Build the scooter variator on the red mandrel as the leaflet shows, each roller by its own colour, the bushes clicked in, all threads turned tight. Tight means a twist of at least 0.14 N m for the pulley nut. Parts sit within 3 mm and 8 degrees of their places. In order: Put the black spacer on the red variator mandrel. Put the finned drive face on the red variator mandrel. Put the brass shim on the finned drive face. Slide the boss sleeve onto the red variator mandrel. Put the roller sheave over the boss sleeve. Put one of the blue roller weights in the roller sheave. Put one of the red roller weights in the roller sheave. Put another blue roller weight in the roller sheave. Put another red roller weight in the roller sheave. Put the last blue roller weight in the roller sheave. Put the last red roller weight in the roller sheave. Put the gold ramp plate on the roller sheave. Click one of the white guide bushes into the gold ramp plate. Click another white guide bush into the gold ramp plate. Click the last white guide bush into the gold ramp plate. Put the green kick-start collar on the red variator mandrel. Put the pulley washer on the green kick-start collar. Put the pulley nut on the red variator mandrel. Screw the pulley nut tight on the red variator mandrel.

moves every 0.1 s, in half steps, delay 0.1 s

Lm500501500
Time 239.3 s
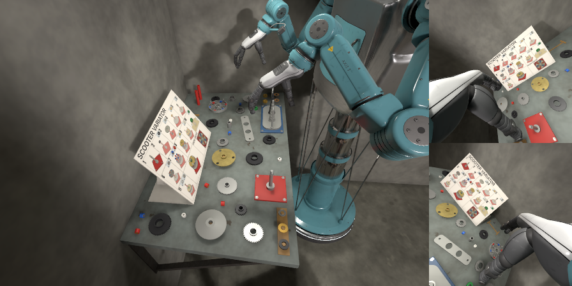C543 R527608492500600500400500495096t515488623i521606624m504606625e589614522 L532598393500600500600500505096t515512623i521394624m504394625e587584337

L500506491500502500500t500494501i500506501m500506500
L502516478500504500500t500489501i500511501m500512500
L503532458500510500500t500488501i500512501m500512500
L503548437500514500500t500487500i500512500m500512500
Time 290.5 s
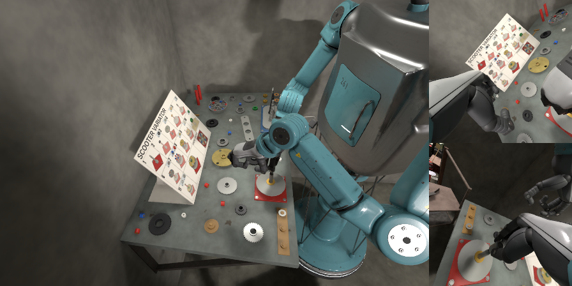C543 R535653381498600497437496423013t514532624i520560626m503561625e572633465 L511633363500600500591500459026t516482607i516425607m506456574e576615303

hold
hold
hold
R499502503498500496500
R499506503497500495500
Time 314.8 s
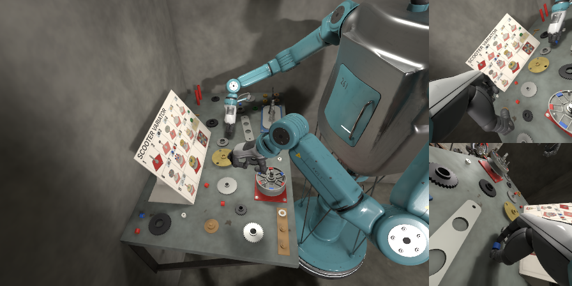C543 R498683467487599502482500402009t515530624i515565625m506544574e572616507 L511633363500600500591500459026t516482607i516425607m506456574e576615303

Rt500505500i500496500
Rt500504500i500496500
Rt500504500i500496500
Rt500502499i500498499
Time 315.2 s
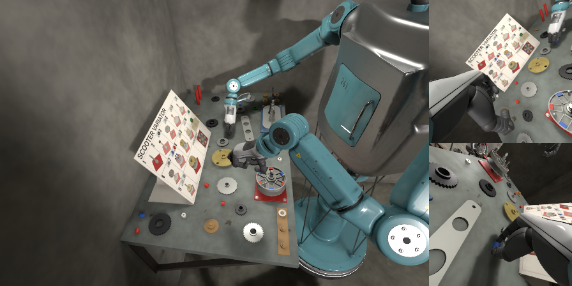C543 R498683467487599502482500402003t515535625i515562625m506544574e572616507 L511633363500600500591500459026t516482607i516425607m506456574e576615303

Rt501506498i501494498m500500498
Rt501507497i501493497m500500497
Rt501508497i501493498m500500497
Rm500500497
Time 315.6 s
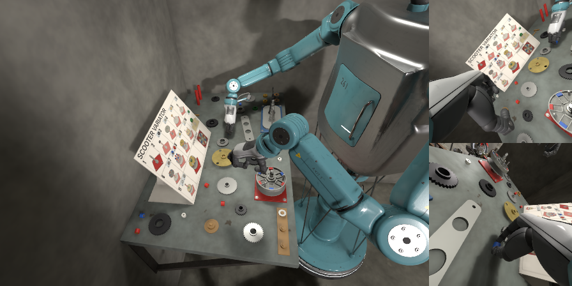C543 R498683467487599502482500402001t515536624i516561625m506544572e572616507 L511633363500600500591500459026t516482607i516425607m506456574e576615303

Rm500500497
Rt500507498m500500497
hold
Rm500500497
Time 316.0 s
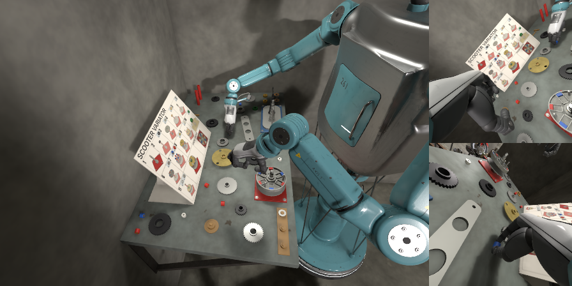C543 R498683467487599502482500402001t515536624i515561625m507544568e572616507 L511633363500600500591500459026t516482607i516425607m506456574e576615303

R500494500
R500480500
R501462497m500500497
R502446490500502500500
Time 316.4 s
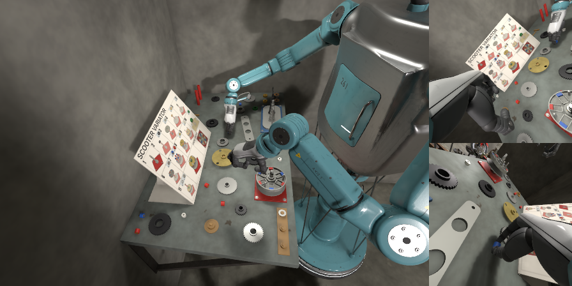C543 R498681467487599502482500402001t515536624i515561625m507544566e572615508 L511633363500600500591500459026t516482607i516425607m506456574e576615303

R505438470500504500500
R508434442500508500500
R513442417499512498500
R517456399499514498500
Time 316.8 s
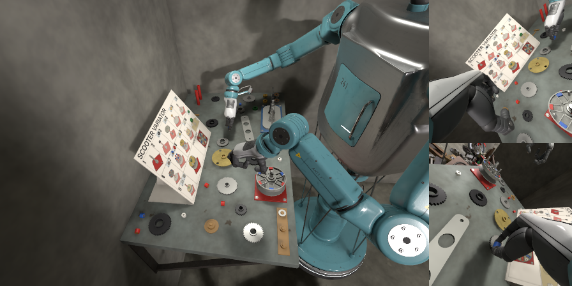C543 R500668459487599503478500402001t515536624i515561625m507544564e572613510 L511633363500600500591500459026t516482607i516425607m506456574e576615303

R518472391500516500500
R518482389500516500500
R518486389498516501500m500501499
R521490390498518501500
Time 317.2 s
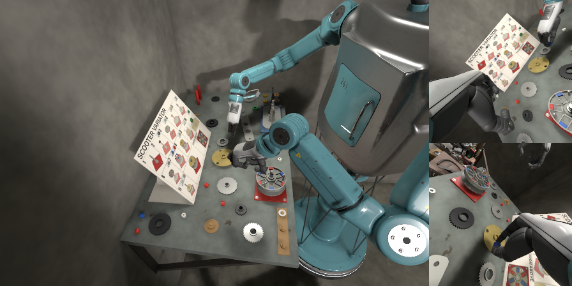C543 R504662436487599505467500406001t515536624i515561625m507544564e569618502 L511633363500600500591500459026t516482607i516425607m506456574e576615303

R524492390500520500500
R528492390499520498500
R534490392500522500500
R540488395500524500500
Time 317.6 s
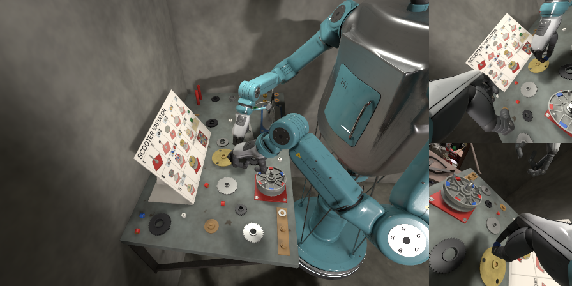C543 R509660413488599506454500411002t515536624i515561625m507545563e566625486 L511633363500600500591500459026t516482607i516425607m506456574e576615303

R550488402500530500500
R563488413500534500500
R567494429498534501500
R561504443498532501500
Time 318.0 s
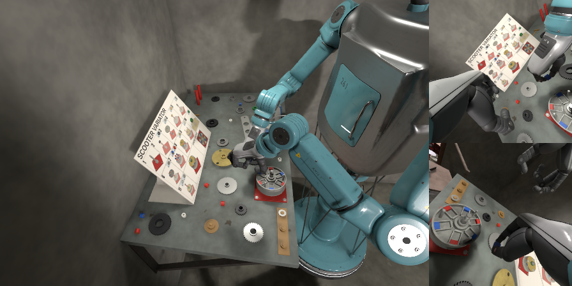C543 R521658393490599508436500423002t515536624i515561625m507545563e570632469 L511633362500600500591500459026t516482607i516425607m506456574e576615303

R543518462500524500500
R522530482
R505532497
R501526502
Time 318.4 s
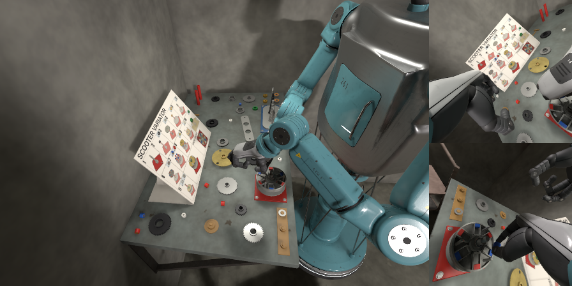C543 R528662386491599510426500433002t515536624i515561625m507545563e576635463 L511633362500600500591500459026t516482607i516425607m506456574e576615303

R501518502
R500510500500500500500
hold
hold
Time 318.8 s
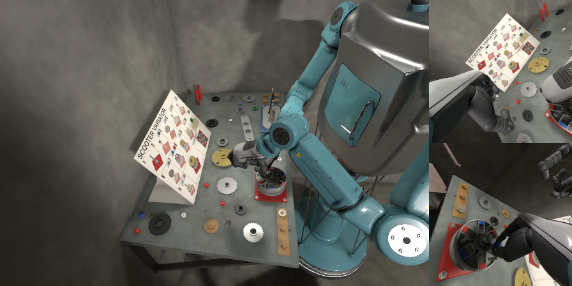C543 R528665387491599510426500433002t515536624i515561625m507545563e577636464 L511633363500600500591500459026t516482607i516425607m506456574e576615303

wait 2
R501504502
R502508504500498500500
R502512504
R500514500
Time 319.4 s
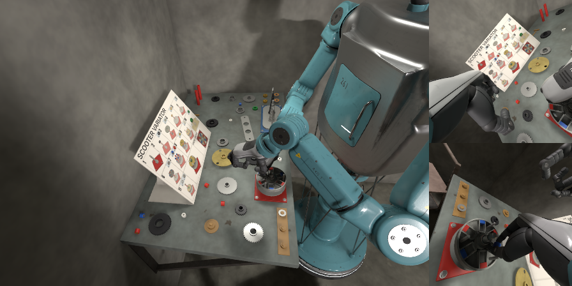C543 R528666387491599509426500432002t515536624i515561625m507545563e577636464 L511633363500600500591500459026t516482607i516425607m506456574e576615303

R500510500
Rt500506499i501492498
hold
hold
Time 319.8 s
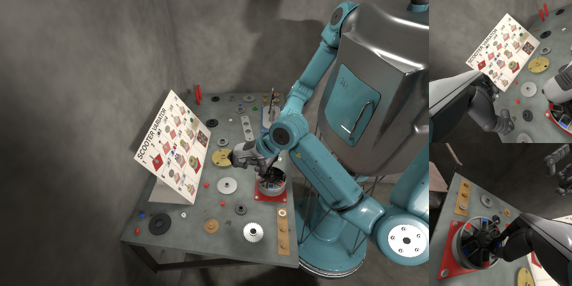C543 R529668387491599509426500432002t515536624i516561625m507545563e578636465 L511633363500600500591500459026t516482607i516425607m506456574e576615303

hold
Rt501505498i501495498
R500502500t500502499i500498499
Rt500499500i500501500
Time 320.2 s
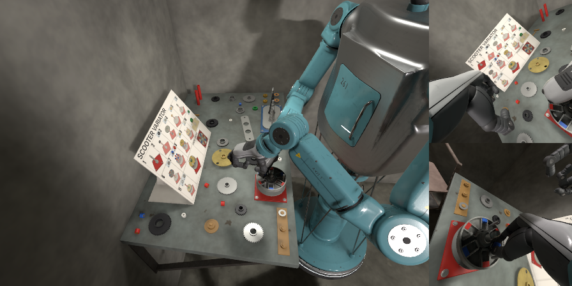C543 R528668387491599509426500432002t515536624i516561625m507545563e578636465 L511633363500600500591500459026t516482607i516425607m506456574e576615303

R500500500t500499500i500501500
Rt500498500i500502500
Rt500497500i500502500
Ri500503500
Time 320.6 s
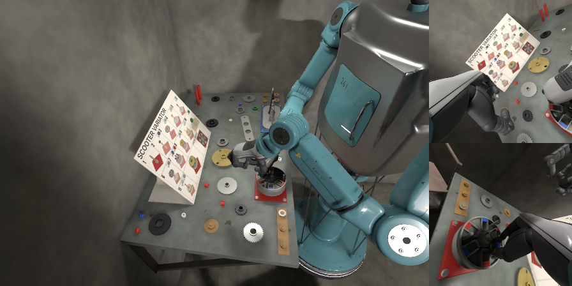C543 R529668387491599509426500432005t515534624i515563625m507545563e578636465 L511633363500600500591500459026t516482607i516425607m506456574e576615303

Rt500496500i500501500m500499504
hold
Rm500499505
hold
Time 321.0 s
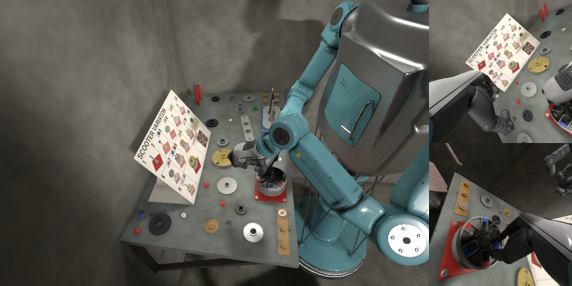C543 R528668387491599509426500432009t515530624i515565625m507544566e578636465 L511633363500600500591500459026t516482607i516425607m506456574e576615303

hold
R500482500t501498500i500502500m500500502 L502500483
R497464499 L504500460
R481458494495508496500t500498500m500500502 L507500431
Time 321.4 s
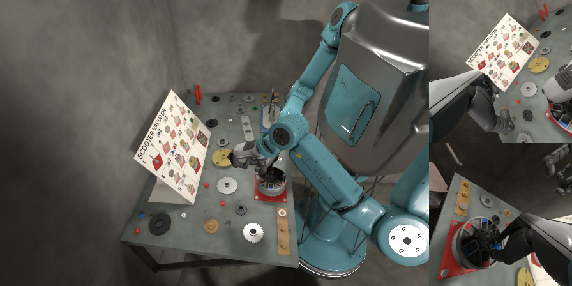C543 R528666387491599509426500432011t515529624i516565625m507544569e577636464 L511633360500600500591500459026t516482607i516425607m506456574e578614300

R462464488488518490500m500500502 L507500410
R433488481477530487500m499500502 L509502401
R412510474469540484500m499500502e476486467 L509500405
R402524472464546483500m500500502e471482470 L507500427
